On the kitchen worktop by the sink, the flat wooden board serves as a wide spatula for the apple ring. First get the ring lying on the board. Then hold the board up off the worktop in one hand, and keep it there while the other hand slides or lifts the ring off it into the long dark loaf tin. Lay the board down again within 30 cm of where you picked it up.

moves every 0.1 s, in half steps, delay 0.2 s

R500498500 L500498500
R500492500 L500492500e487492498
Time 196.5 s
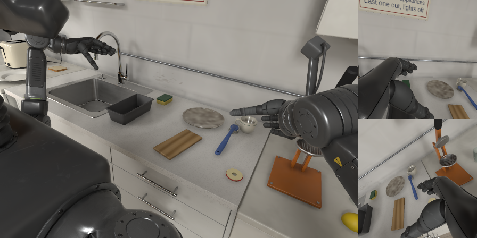C530 R547555355445547570584523550096t515488623i521606624m504606625r487607622l472604602e567562240 L430555455581559496468537413096t515512623i521394624m504394625r487393622l472396602e380606401

R499478498e501484502 L499476498e467474491
R499460498e501470502 L497460499e454454487
R497450499e502466508 L497450499e451442487
R498450501e504468511 L500452500e456442488
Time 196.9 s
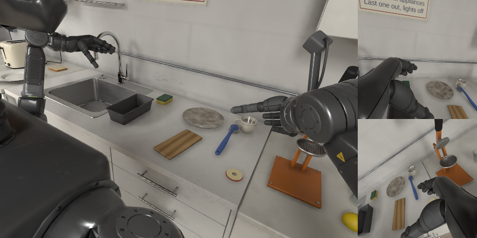C530 R547552355445547570584523550096t515488623i521606624m504606625r487607622l472604602e567562240 L430552455581559496468537413096t515512623i521394624m504394625r487393622l472396602e377604401

R501460502e501470506 L500460500e460448486
R501476502 L501478502e464464486
Re501496502 Le474482492
hold
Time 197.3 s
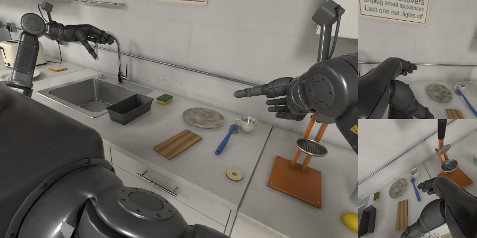C530 R547543355445547570584524550096t515488623i521606624m504606625r487607622l472604602e567555242 L430543455581559496468537413096t515512623i521394624m504394625r487393622l472396602e368592398

hold
hold
hold
hold
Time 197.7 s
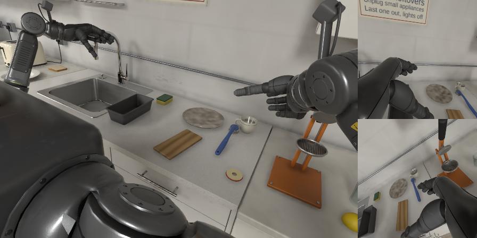C530 R547543355445547570584523550096t515488623i521606624m504606625r487607622l472604602e568554242 L430543455581559496468537413096t515512623i521394624m504394625r487393622l472396602e365590397

Ri499500500m500491500r500498500
Ri497500500m500470494r500475500l501490505
Ri495500500m501447474r501445484l504460505
Ri495500500m502448453r502440459l507438484
Rm502469456r503460446l506447457
Rm501490474r502486461l503474455
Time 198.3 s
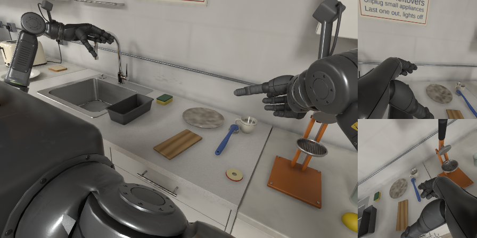C530 R547543355445547570584523550093t515488623i519606624m504586623r487592622l472599605e568554242 L430543455581559496468537413096t515512623i521394624m504394625r487393622l472396602e365590397

Rl500497472
Rr500500496l500500493
Rm500500499r500500498l501500498
Rl501500498
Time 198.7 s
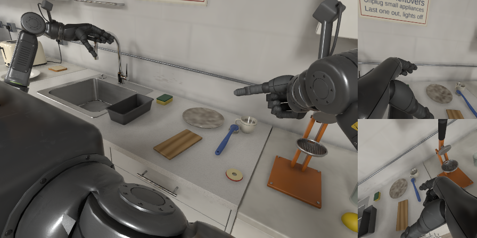C530 R547543355445547570584523550072t515488623i515605624m506544575r490540568l478538563e568554242 L430543455581559496468537413096t515512623i521394624m504394625r487393622l472396602e365590397

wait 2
R496498500500498504500
R488498502501496511500
R479496507503494517500
R469492511505490525500
